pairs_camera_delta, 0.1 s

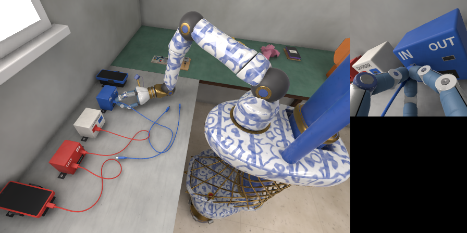R -273 -76 827, -95 26 -17, -11 23 97, 3, tips 0 -8 145, 7 4 148, -8 8 146. Base. Camera 1447, 5 -64 -76

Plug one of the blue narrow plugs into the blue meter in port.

position x=-3 y=+2 z=+1 grip=-3 thumb thumb_x=+0 thumb_y=+7 thumb_z=-3 index index_x=-2 index_y=-1 index_z=-1 middle middle_x=+7 middle_y=-7 middle_z=-4 | base forward=+0 left=+0 turn_left=+0.0
